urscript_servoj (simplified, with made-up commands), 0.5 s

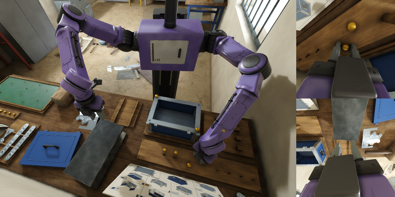R joints 147 41 29 95 -24 -88 52, 520 -301 243, 0 0 -100, -1 -100 0, 33. L joints 104 21 44 72 -42 -68 6, 592 178 18, 0 0 -100, -76 -65 0, 33. Torso joints 718. Base. Camera 815 -25 765, -62 -10 -78, -10 99 -4
right: servoj([2.5704, 0.7094, 0.4988, 1.6668, -0.4262, -1.5406, 0.9140])
right: rq_move(166)
left: servoj([1.8186, 0.3672, 0.7687, 1.2600, -0.7380, -1.1855, 0.1041])
left: rq_move(164)
set_torso([0.718])
set_base([0.000, 0.000, 0.0000])

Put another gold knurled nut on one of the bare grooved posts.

left: servoj([1.8124, 0.3708, 0.7726, 1.2550, -0.7349, -1.1820, 0.0940])
left: rq_move(238)
set_base([0.000, 0.000, -0.0002])
